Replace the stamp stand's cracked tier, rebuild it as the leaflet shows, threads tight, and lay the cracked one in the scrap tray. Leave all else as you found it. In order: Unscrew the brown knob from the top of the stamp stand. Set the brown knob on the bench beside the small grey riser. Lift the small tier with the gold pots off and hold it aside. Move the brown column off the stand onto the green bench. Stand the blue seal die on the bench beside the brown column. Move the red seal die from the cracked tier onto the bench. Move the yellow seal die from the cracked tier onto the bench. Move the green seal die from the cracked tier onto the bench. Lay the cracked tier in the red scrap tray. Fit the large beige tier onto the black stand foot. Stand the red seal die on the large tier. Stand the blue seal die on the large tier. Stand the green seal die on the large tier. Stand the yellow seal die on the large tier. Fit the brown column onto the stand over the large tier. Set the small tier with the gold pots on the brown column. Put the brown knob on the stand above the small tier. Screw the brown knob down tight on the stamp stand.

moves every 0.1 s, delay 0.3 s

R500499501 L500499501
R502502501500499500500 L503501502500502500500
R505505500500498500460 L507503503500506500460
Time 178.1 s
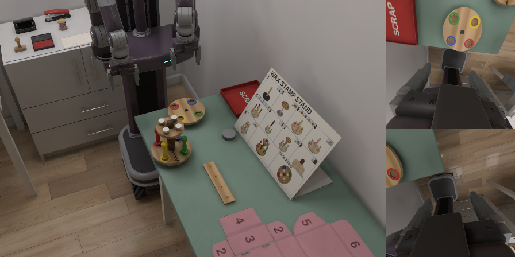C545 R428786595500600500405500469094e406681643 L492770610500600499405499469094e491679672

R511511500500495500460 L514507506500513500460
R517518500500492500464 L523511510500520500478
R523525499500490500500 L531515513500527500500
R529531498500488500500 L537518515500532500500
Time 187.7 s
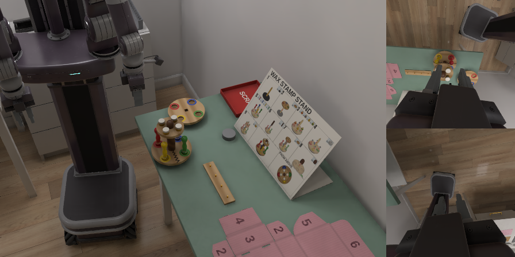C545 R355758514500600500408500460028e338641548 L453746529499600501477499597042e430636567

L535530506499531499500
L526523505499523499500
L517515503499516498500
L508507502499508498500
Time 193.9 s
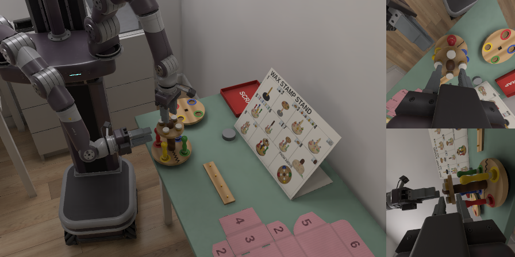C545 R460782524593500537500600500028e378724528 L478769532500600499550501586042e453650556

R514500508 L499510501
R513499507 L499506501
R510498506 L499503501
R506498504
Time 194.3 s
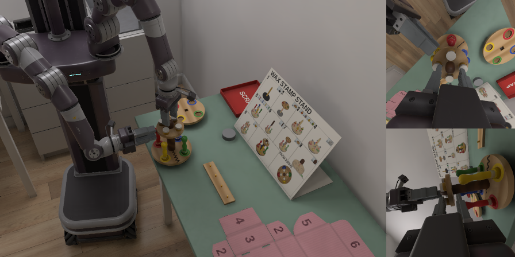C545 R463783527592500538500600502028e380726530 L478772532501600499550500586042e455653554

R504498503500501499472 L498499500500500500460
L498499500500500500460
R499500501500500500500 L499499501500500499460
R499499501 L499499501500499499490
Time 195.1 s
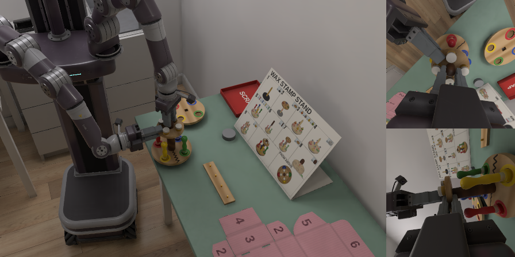C545 R470783529593499538500600501011e382728533 L478775532501600499550500587023e455655553

L499500501500440500500
L499500502500440500500
L499500502500440500500
L499500502500440500500
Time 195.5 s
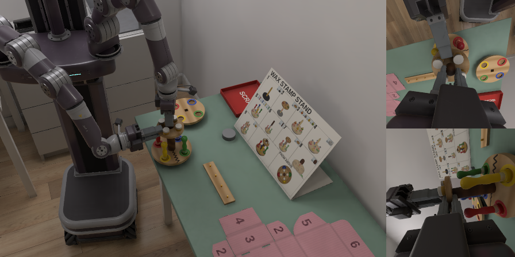C545 R470783529593499538500600501011e382728533 L478775532501600500493500600023e455655553

L499500502500440500500
L499500502500440499500
L499500502500440499500
L499500502500440500500
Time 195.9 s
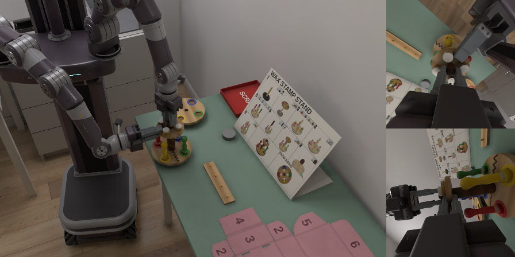C545 R470783529593499538500600502011e382729533 L478775532501600500418501557023e455655553

L499501502500440500500
L498501502500440500500
L498501502499440500500
L498501502499440500500
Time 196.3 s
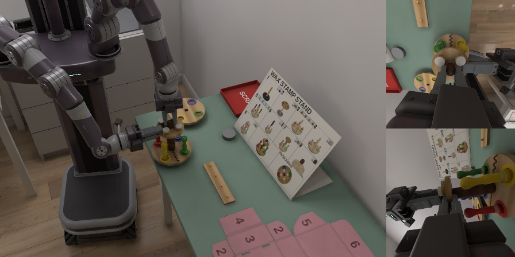C545 R470783529593499538500600502011e382729533 L478775532501600500404501471023e455655553

L498501502500441500500
L498501502500441500500
L498501502500440500500
L498501502500440500500
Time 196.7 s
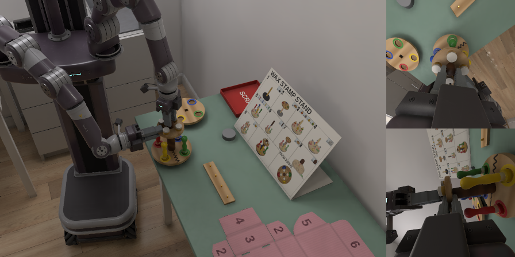C545 R470783529593499538500600502011e382729533 L479775532501600499463500407023e455655553

L498501501499441500500
L498501501499440500500
L498501501499440500500
L498501501500441500500
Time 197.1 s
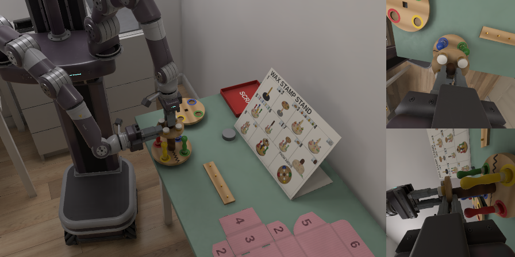C545 R470783529593499538500600502011e382729533 L478775532501600500549499413023e455655553

L498501501500441500500
L499501501500440500500
L499501501500446500500
L499501501500467500500
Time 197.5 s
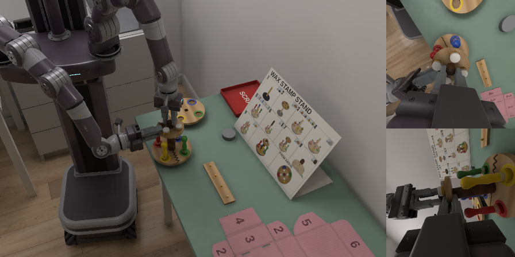C545 R470783529593499538500600502011e382729533 L478775532501600499596499473023e455655554

hold
hold
L499501501500500499512
hold
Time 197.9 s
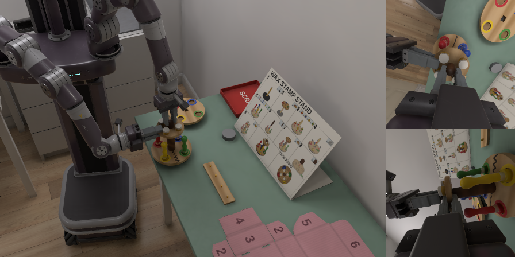C545 R470783529593499538500600502011e382729533 L478775532501600500586500551023e455655554

hold
R499499501 L499499501500515500500
L498498501500539500500
L498498501500555500500
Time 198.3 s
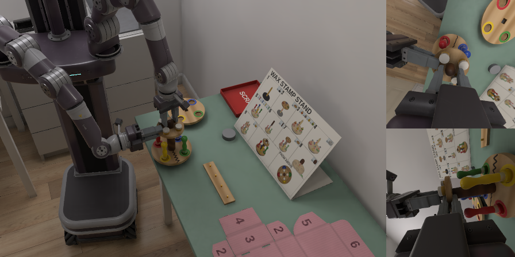C545 R470783529593499538500600502011e382729533 L478775532501600500584499554035e455655553

L499499501500559501500
L499499501500559501500
L499499501500559500500
L499499501500560500500
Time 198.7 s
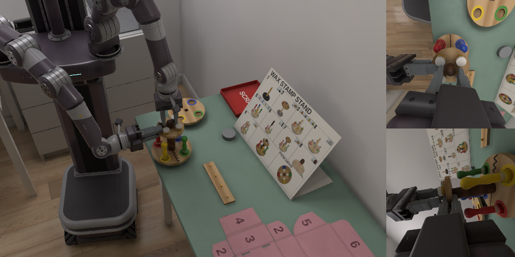C545 R470783529593499538500600502011e382729533 L478775532501600500600499508035e454655553

L499499501500560500500
L499499501500559500500
L499499501500559500500
L499499501500559500500
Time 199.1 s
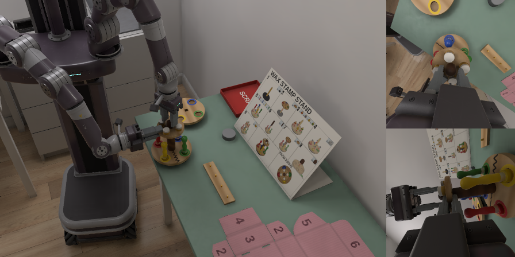C545 R470783529593499538500600502011e382729533 L478775532501600500569499427035e454655554

L499499501500560500500
L499499501501560500500e502499498
L499499501501559500500
L499499501500559500500
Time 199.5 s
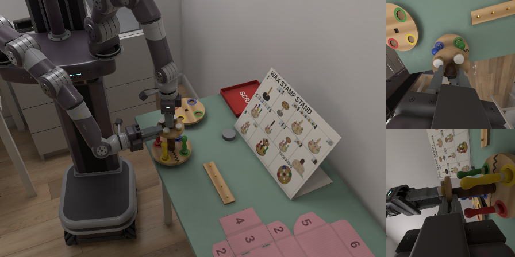C545 R470783529593499538500600502011e382729533 L478775532501600499498499400035e454655554

L499499501500559500500
L499499501500559500500
L499500501500560500500
L499501501500560500500
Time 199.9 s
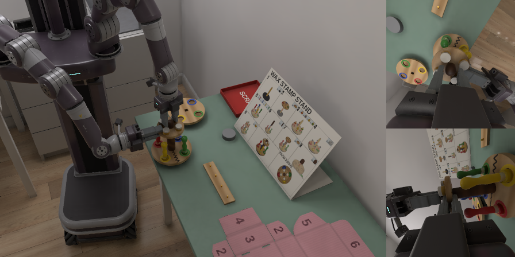C545 R470783529593499538500600502011e382729533 L478775532501600500414500449035e455655553

L499500501500559500465
L498499501500543500500
L498499501500519500500
L498499501500505500500
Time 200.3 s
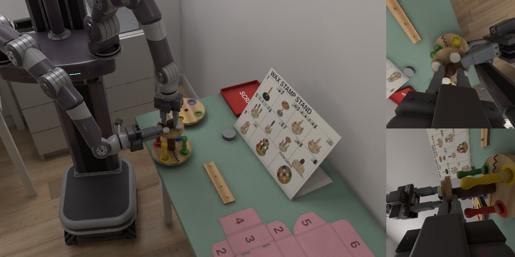C545 R470783529593499538500600502011e382729533 L478775532501600499403501525035e455655553

hold
L498499501500484500500
L498499501500460500500
L498499501500445500500
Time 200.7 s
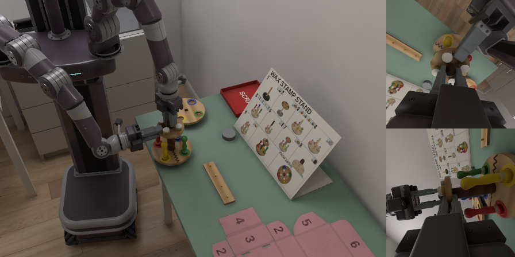C545 R470783529593499538500600502011e382729533 L479776532501600499427501569024e455655553

L498499501500441500500
L498499501500441500500
L499499501500440500500
L499499501500440500500
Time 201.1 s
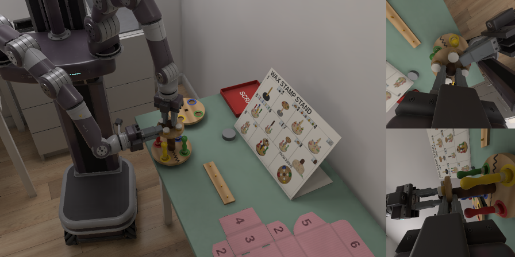C545 R470783529593499538500600502011e382729533 L478776532501600500407501536024e455655553

L499499501500441499500
L499499501500441499500
L499499501499441500500
L499499501499441500500
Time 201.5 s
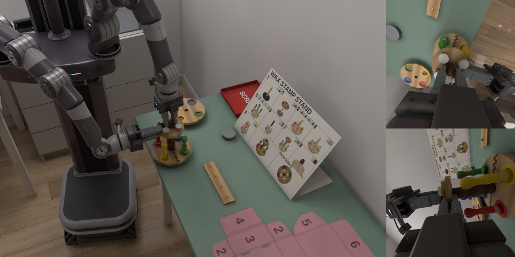C545 R470783529593499538500600502011e382729533 L478776532500600500420500440024e455655553

L499499501500441500500
L499499501500440499500
L499499502500440499500
L499499502500440500500
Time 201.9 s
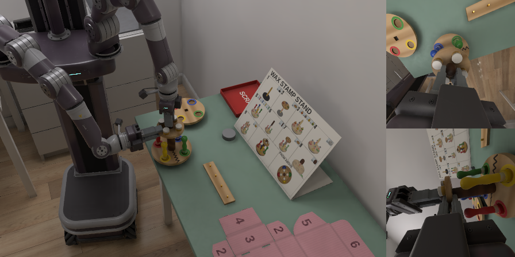C545 R470783529593499538500600502011e382729533 L478775532501600499495499400024e455655553

L499499502499441500500
Re501501500 L499499502500441500500e503499498
L499499502500440500500
L499499502500440500500
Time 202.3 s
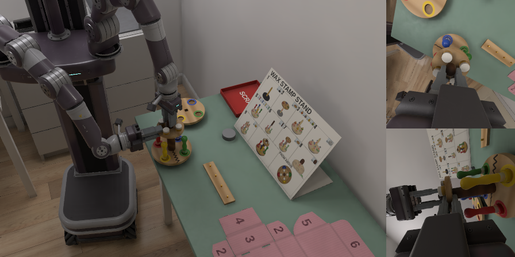C545 R470783529593499538500600502011e382729533 L478775532501600500575499434024e455655553

L499499502500441499500
L499499502500456499500
L498499502500480500500
hold
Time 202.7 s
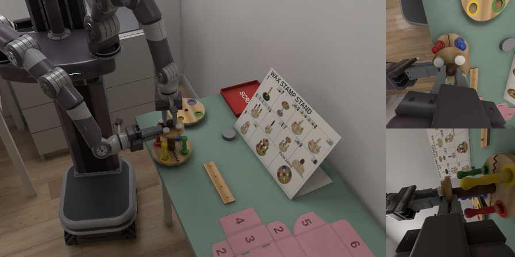C545 R470783529593499538500600502011e382729533 L478775532501600499600500506024e455655553

hold
L498499502501500500511
hold
hold
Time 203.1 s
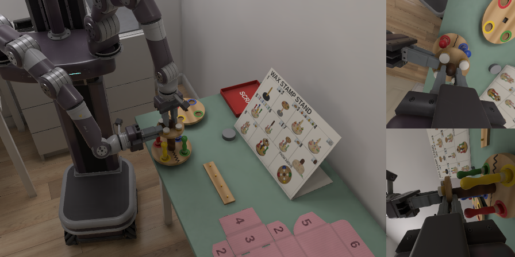C545 R470783529593499538500600502011e382729533 L478775532501600499584500554024e455655553

hold
L499499501500506500500
L499498501500527500500
L499498501500549500500
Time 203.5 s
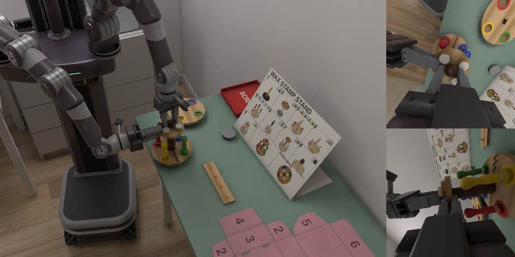C545 R470783529593499538500600502011e382729533 L478775532501600500584499555035e455655553

L499498501500558500500
L499499501500559500500
L499499501500559501500
L499499501500559501500
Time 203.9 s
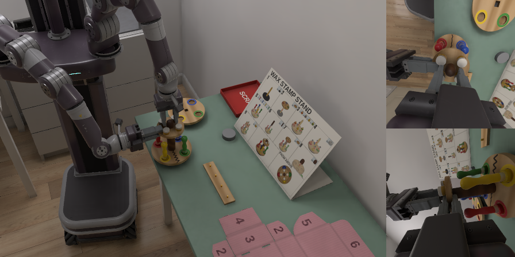C545 R470783529593499538500600502011e382729533 L478775532501600500598499519035e455655553

L499499501500560500500
L499499501500559500500
L499499501500559500500
L499499501500559500500
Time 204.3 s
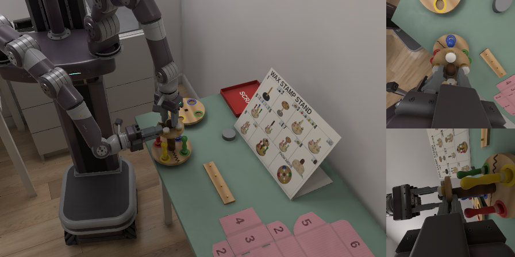C545 R470783529593499538500600502011e382729533 L478775532501600500576499435035e455655553

L499499500500560500500
L499499500500559500500
L498499501500560500500
L499499501500559500500
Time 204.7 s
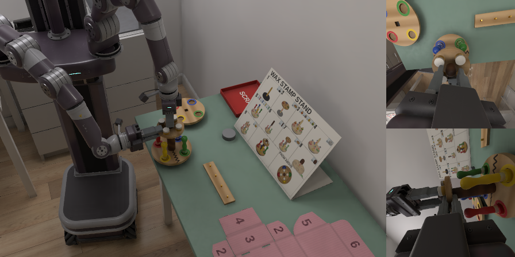C545 R470783529593499538500600502011e382729533 L478775532501600499497499400035e455655553

L499499501500559500500
L499499501501559500500
L499499501500559499500
L499500501500559500500
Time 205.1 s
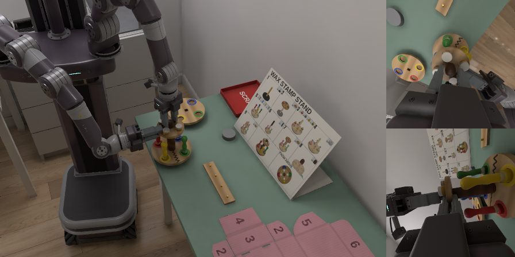C545 R470783529593499538500600502011e382729533 L478775532501600499420500439035e455655553

L499500501500560500500
L499500501500554500465
L499499501500532500500
L499499501500511500500
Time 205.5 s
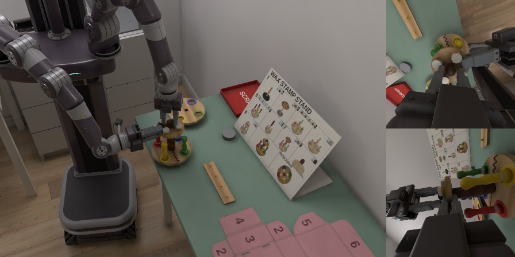C545 R470783529593499538500600502011e382729533 L478775532501600500403501524035e455655553

hold
L498499501500494499500
L498499501500472499500
L498499501500451500500
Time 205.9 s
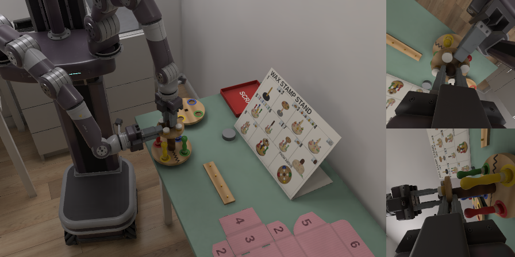C545 R470783529593499538500600502011e382729533 L478776532500600500427501569024e455655553

L498499501499442500500
L499499501499441500500
L499499501500441500500
L499499501500441500500
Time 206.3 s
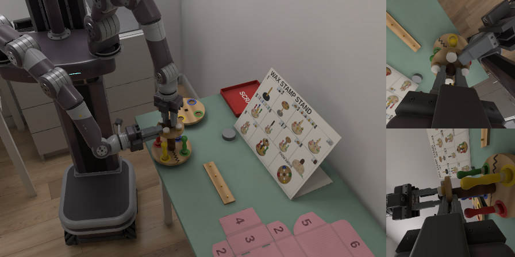C545 R470783529593499538500600502011e382729533 L478776532501600500407501536024e455655553

L499499501499441500500
L499499501499440500500
L499499501500440500500
L499499501500440500500
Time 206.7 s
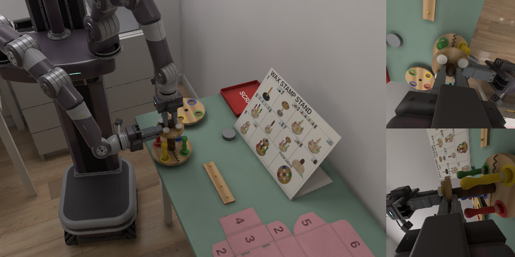C545 R470783529593499538500600502011e382729533 L478775532501600500413501450024e455656553

L499499501500441500500
L499499501499441499500
L499499501499441499500
L499499502500440500500
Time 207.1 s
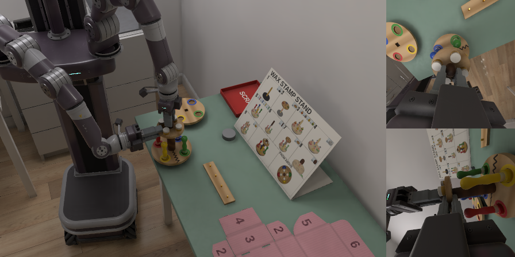C545 R470783529593499538500600502011e382729533 L478775532501600500485500401024e455656553

L499499502500441500500
L499499502500441500500
L499499502500441500500
L499499502500441500500
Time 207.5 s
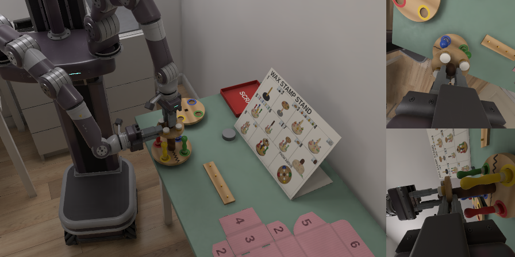C545 R470783529593499538500600502011e382729533 L478775532501600499559499419024e454656554

L499499502500441499500
L499499502500446499500
L498499502500468500500
L498499502500489500500
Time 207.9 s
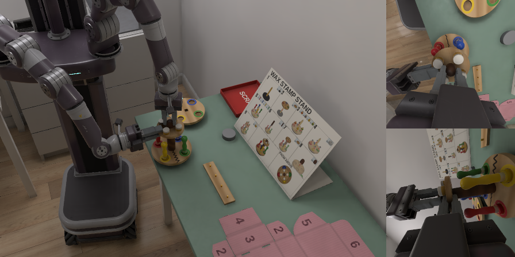C545 R470783529593499538500600502011e382729533 L478775532500600499600500506024e455656554

hold
hold
L498499502501500501511
hold
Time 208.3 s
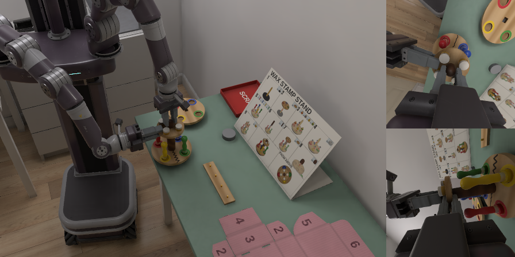C545 R470783529593499538500600502011e382729533 L478775532501600499584499554024e454655554

L499499501500501500500
hold
L499499501500506500500
L499498501500527500500
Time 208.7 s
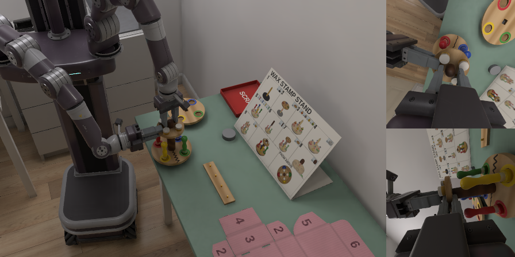C545 R470783529593499538500600502011e382729533 L478775532501600500584500555035e454656554

L499498501500548500500
L499498501500558500500
L499499501500559500500
L499499501500559500500
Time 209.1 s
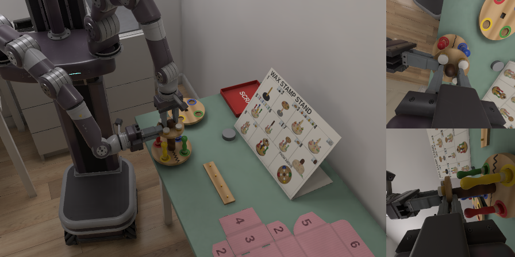C545 R470783529593499538500600502011e382729533 L478775532501600500592500539035e454655554

L499499501500560500500
L499499501500559500500
L499499501500559500500
L499499500500559500500
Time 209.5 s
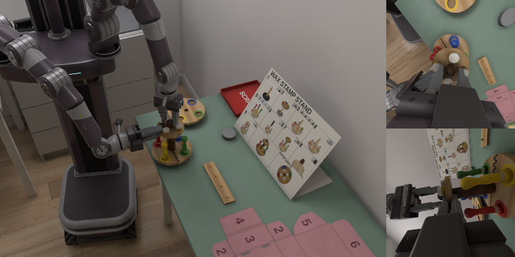C545 R470783529593499538500600502011e382729533 L478775532501600500593499464035e454655554

L498499500500560500500
L498499501501559500500
L499499501501559500500
L499499501500559500500
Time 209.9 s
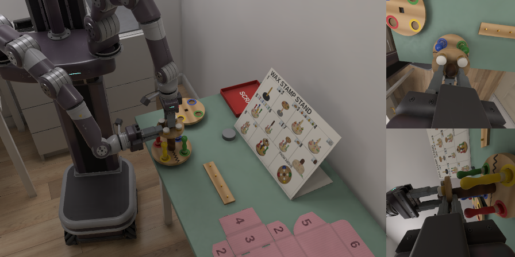C545 R470783529593499538500600502011e382729533 L478775532501600499530499405035e454655554

L499499501500559500500
L499499501500559500500
L499499501500560500500
L499500501501559500500
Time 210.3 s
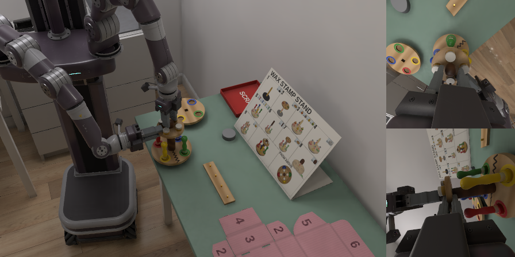C545 R470783529593499538500600502011e382729533 L478775532501600499436500423035e454655554

L499500501501559500500
L499500501500560500500
L499499501500554500465
L499499501500532500500
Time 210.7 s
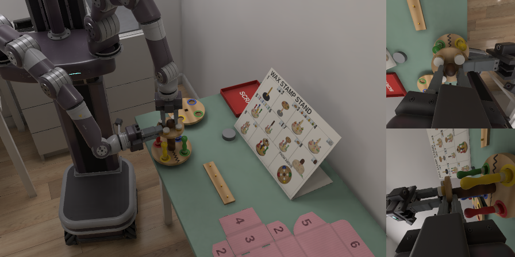C545 R470783529593499538500600502011e382729533 L478775532501600500400501502035e454656554

L498499501500511500500
hold
L498499501500494500500
L498499501500472500500
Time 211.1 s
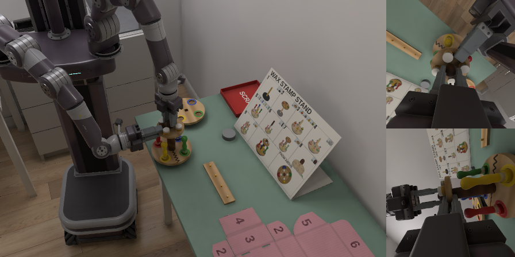C545 R470783529593499538500600502011e382729533 L478776532501600500426501568025e454656554

L498499501500451500500
L498499501500443500500
L499499501500441500500
L499499501499440500500
